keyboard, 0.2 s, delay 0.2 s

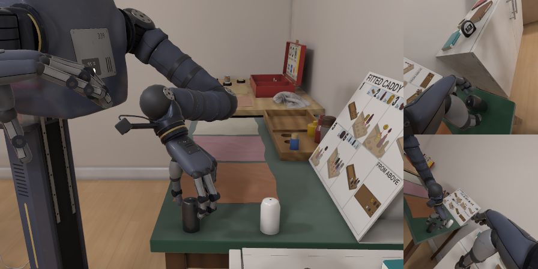R -182 118 445, 43 87 25, 75 -50 43, 96, tips 15 -12 123, 21 106 124, 4 106 125, -13 107 122, -28 104 102. L -30 345 646, 0 100 0, -73 0 68, 54, tips 15 -12 124, 24 -82 125, 7 -82 125, -10 -40 66, -22 -39 59. Base. Camera 1150, -1 29 96, 100 3 0

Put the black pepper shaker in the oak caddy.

L> x11 index 0 1 0 middle 0 1 0
